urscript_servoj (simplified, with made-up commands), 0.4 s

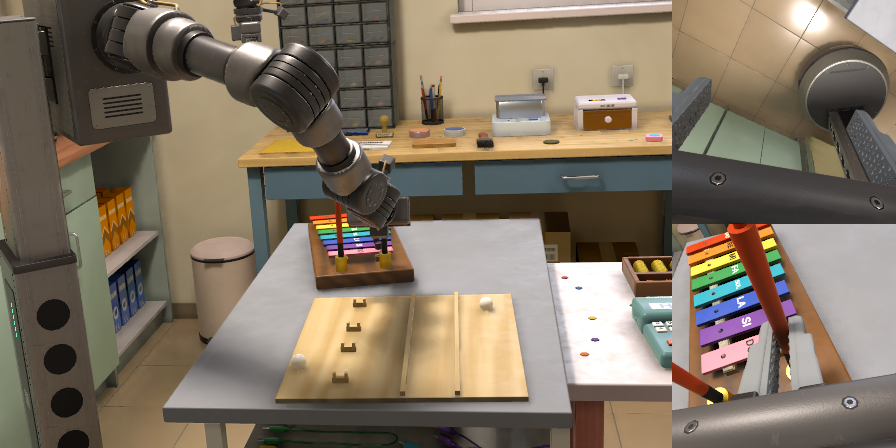R joints 66 74 -119 103 14 20 -121, 470 -343 923, 50 75 -43, 83 -56 0, 10. L joints 129 38 -124 110 -72 25 136, 497 308 1156, 0 0 -100, -34 -94 0, 110. Torso joints 816. Base. Camera -386 -1871 1413, 43 86 -27, 89 -46 -7
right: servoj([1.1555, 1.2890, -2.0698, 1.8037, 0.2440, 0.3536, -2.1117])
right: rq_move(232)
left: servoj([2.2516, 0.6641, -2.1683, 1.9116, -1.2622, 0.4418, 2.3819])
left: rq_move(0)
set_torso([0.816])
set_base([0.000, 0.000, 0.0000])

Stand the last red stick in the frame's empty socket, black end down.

right: servoj([1.1064, 1.2568, -2.0701, 1.7597, 0.2890, 0.3626, -2.1158])
right: rq_move(255)
set_base([0.000, 0.000, -0.0004])
